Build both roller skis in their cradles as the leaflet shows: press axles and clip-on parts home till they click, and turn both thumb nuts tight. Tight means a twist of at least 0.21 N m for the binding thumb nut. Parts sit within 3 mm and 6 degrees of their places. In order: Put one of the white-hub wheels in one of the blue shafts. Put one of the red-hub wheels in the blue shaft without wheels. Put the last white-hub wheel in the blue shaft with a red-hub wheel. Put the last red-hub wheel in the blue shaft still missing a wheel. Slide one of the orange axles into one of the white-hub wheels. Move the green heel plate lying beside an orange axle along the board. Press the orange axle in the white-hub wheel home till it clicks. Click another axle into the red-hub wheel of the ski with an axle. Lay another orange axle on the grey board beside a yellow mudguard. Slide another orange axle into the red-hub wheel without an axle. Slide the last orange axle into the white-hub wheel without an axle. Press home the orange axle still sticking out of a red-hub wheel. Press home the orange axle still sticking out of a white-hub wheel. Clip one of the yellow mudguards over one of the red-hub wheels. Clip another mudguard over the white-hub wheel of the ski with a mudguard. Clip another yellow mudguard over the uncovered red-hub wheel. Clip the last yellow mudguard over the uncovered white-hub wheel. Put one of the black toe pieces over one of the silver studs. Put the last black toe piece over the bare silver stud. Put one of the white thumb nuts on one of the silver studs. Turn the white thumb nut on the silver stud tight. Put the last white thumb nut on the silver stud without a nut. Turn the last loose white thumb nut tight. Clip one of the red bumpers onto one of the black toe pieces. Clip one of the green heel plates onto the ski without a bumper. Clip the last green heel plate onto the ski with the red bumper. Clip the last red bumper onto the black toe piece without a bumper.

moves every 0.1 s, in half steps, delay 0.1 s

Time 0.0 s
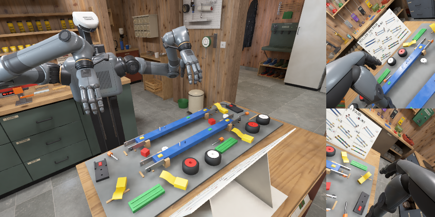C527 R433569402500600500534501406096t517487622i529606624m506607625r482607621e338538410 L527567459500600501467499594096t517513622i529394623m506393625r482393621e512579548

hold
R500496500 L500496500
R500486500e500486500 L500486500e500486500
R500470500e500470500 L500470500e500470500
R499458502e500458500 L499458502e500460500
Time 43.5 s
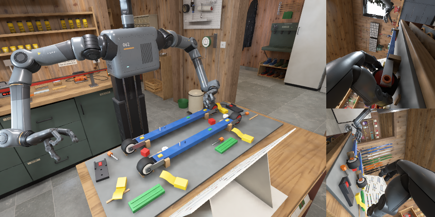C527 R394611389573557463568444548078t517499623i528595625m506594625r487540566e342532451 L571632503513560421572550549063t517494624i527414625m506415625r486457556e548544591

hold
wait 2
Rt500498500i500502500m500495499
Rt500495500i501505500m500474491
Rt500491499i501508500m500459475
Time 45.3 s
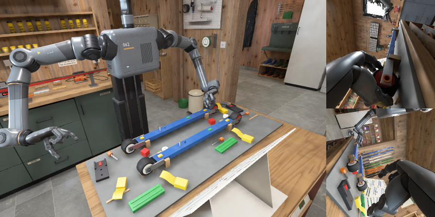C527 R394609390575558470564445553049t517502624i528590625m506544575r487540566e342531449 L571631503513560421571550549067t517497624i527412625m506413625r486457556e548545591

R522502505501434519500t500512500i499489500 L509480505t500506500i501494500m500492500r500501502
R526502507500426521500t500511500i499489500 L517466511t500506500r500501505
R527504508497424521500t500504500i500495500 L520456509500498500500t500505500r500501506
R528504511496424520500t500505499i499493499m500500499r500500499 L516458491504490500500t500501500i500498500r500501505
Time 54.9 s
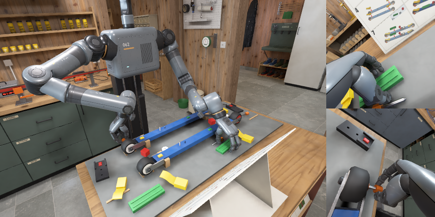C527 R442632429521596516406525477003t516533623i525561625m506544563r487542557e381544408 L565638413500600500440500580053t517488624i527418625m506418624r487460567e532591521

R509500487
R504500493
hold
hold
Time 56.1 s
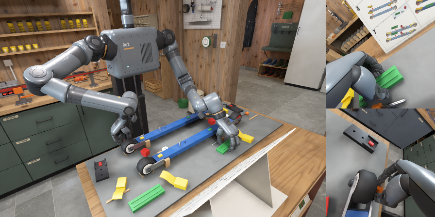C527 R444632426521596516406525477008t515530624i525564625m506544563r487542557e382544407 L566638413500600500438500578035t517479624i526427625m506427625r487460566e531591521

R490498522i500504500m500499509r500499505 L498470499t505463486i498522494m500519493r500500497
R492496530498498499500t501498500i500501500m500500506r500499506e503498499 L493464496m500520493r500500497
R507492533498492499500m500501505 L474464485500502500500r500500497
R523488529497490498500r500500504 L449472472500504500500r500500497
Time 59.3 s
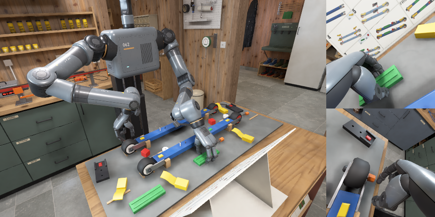C527 R446630433521596516407525472018t517522624i526570625m506544575r487540566e385546406 L537638397502600501444500583033t516478623i526428625m506428624r486458556e531587508

L500498500t503480495i499511498m500510497
L500496500t500499500i500501500m500501500
L500490500t500501500i500499500m500499500
L500482500t500501500i500498500m500498500
L500464500t500501500i500498500m500498500
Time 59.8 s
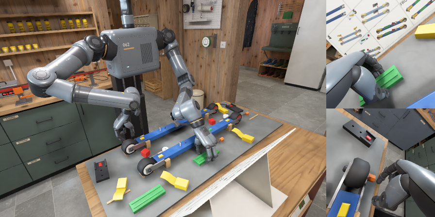C527 R446630433521596516407525472018t517522624i526570625m506544575r487540566e385546406 L537637397502600501444500583037t516480624i526427625m506427625r486458556e531587508

L500450500t500502500i500497500m500498500
L500446500t500509500i501492500m500492500r500501504
L500450500i501492500m500491500r500502506
L500464500i500495500m500494500r500502508
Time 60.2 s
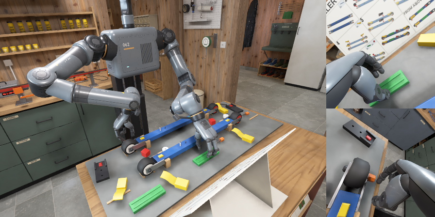C527 R446630433521596516407525472018t517522624i526570625m506544575r487540566e385546406 L537628397502600501444501583043t516483624i526423625m506423625r487458557e532586507

L500480500t501502500m500499500
L500492500r500500504
hold
Lr500500502
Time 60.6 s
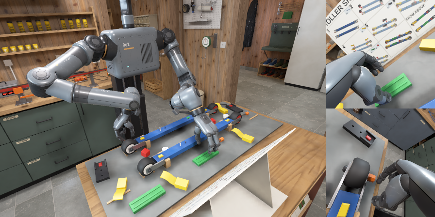C527 R446630433521596516407525472018t517522624i526570625m506544575r487540566e385546406 L537623397502600501444500583055t517489624i527418625m506418625r487460565e533586507

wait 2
Lt499502500i500497500m500505498
Lt500510501i501489501m500518489
Lt500518500i502482500m500532472
Lt500521498i502481498m500532459
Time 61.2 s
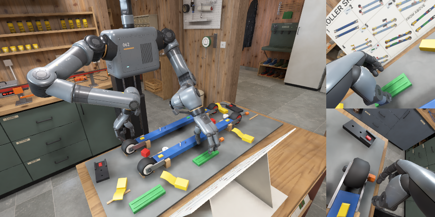C527 R446630433521596516407525472018t517522624i526570625m506544575r487540566e385546406 L537623397502600501444500583056t517491624i527414625m506424622r487460567e533586507

Lt500515497i501487498m500518464
Lm500507478
hold
Lm500501496
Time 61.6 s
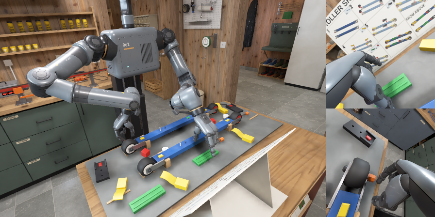C527 R446630433521596516407525472018t517522624i526570625m506544575r487540566e385546406 L537623397502600501444500583070t517512622i529395624m506455579r487460567e533586507

hold
L500498500t500491502i499508502
L502492501t500485502i498513502
L506486506t500483501i498515501
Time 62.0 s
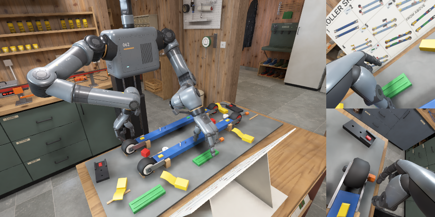C527 R446630433521596516407525472018t517522624i526570625m506544575r487540566e385546406 L537623397502600501444500583065t517509623i529398625m506456575r487460567e533586507

L520486522t500488500i499511500
L538490544t500490499i499509499e525502541
L564492570501500503500t500488500i499510500e537504566
L582492587500500504500t500491500i499511500e538504585
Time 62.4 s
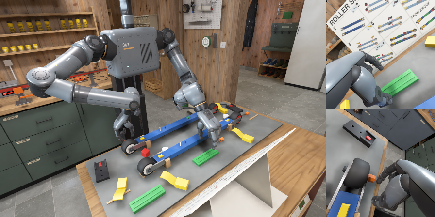C527 R446630432522596516407525472018t517522624i526570625m506544575r487540566e385545406 L542620403502600501444500583041t517492623i527414625m506456575r487460567e535586511

L589494595500502504500i499510500e535502595
L590492598i500505500e532494595
L590494598498500503500i500504500e527488595
L590494598498500503500t500499500e524482593
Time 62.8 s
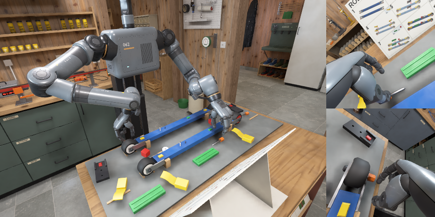C527 R446630433521596516407525472018t517522624i526570625m506544575r487540566e385546406 L562619423499600500444499583028t517485623i526424625m506456575r487460567e543586530

L588498597500500504500t500497500e521476587
L589500595t500496500i500505499
L591502596501502503500t500490499i499510498m500500497r500500497
L590502598498502503500t500499500i500499500m500501500r500500501
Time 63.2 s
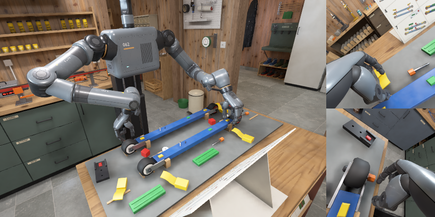C527 R446630433521596516407525472018t517522624i526570625m506544575r487540566e385545406 L581619444496600500445498583023t517482623i526428625m506456575r487460567e548582550

L590504598498500503500r500500501
L590508598500500504500
L590510598
L589510595499500502500m500499500
